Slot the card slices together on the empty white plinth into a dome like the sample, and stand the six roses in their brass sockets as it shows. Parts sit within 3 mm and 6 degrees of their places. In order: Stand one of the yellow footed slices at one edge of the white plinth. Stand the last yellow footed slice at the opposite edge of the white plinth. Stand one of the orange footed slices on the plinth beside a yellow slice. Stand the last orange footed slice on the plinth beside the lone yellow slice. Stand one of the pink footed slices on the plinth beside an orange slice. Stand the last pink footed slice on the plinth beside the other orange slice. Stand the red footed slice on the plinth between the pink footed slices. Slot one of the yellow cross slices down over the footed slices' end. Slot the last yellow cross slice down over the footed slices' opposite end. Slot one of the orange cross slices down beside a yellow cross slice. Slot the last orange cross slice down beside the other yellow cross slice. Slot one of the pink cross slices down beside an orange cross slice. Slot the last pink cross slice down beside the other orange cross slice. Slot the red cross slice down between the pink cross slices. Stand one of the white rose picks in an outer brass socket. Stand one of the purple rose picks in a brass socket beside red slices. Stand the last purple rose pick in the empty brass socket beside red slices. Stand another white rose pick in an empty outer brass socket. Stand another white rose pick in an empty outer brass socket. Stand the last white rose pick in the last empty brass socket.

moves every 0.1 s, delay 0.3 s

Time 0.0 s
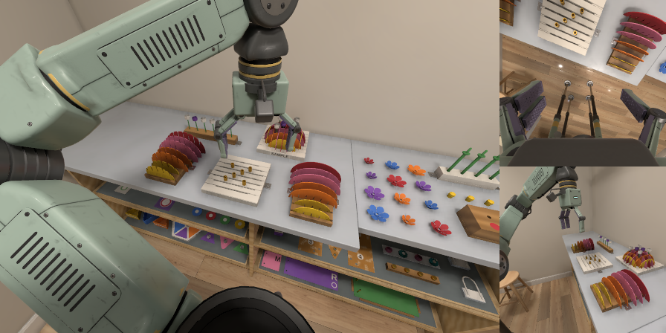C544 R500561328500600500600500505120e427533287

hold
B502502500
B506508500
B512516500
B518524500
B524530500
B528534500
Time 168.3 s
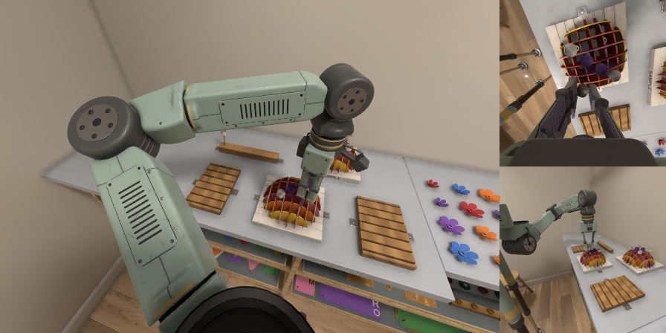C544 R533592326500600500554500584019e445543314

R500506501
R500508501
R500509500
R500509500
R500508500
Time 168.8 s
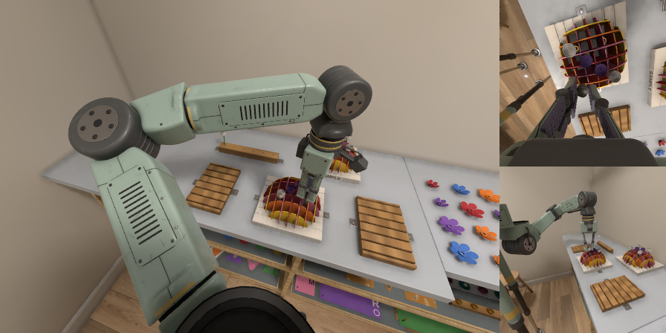C544 R533593326500600500554500584019e445544314

R500507500
R500505500
R500503500
R500501500
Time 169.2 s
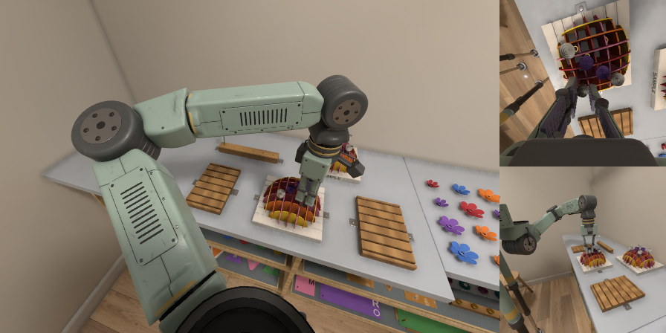C544 R533597326500600500554500584019e444545315

hold
hold
R500500500500500500514
hold
hold
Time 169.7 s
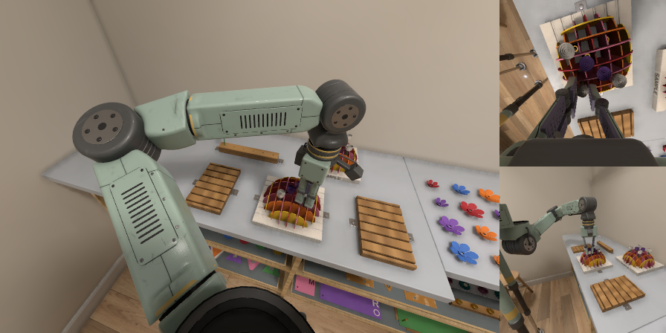C544 R533598326500600500554500584019e444546315

hold
hold
hold
R500495500
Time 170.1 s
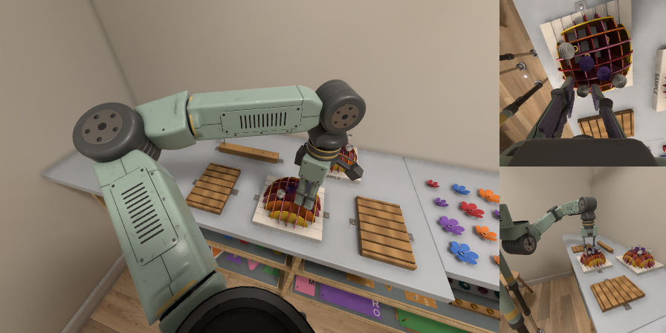C544 R533598326500600500554500584033e444546315

R500485500
R496480505
R490483513500499500500
R481489524500498500500
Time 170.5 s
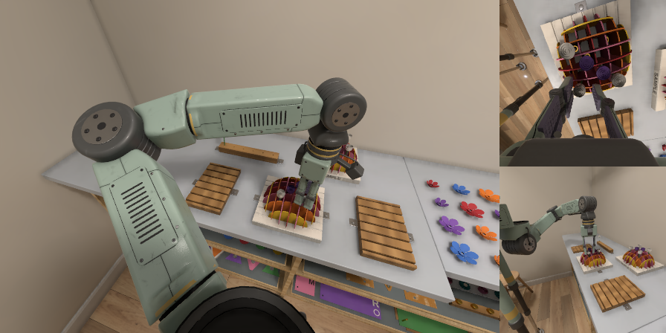C544 R533596326500600500554500584033e444545315

R474494534500497500500
R469498541500496501500
R467500543500496501500
R467500542501496501500
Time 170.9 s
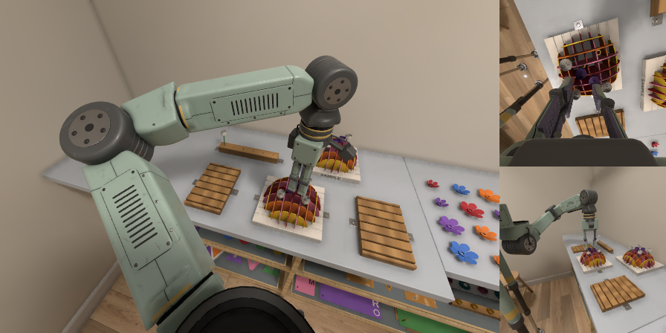C544 R528590333500600500553500585033e442544312

R467500542501496500500
R466501543501496500500
R467501544501496501500
R468500543501496501500
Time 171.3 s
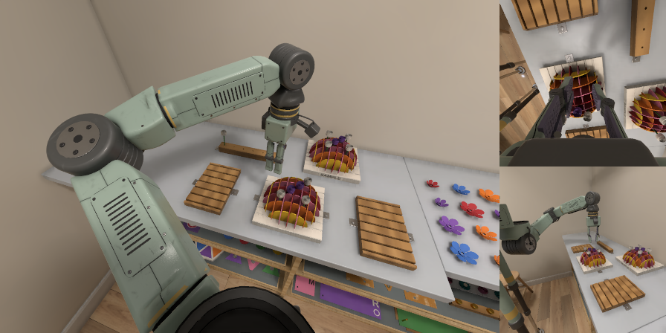C544 R514589351499600500548500588033e437548310

R468500543501496501500
R467501543501496501500
R467500544501496501500
R468500542501496501500
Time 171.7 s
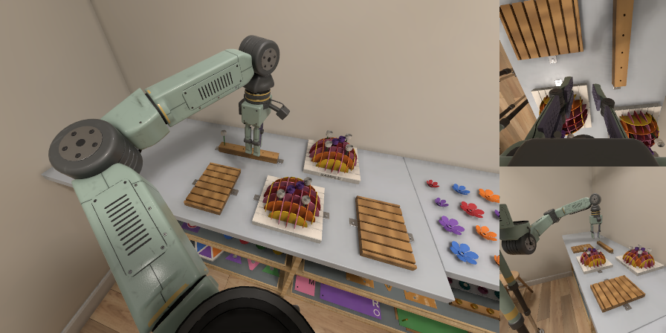C544 R500590370500600500542500591033e436550310

R468500543501496501500
R467502543501496501500
R469505542502496501500
R474510535502496501500
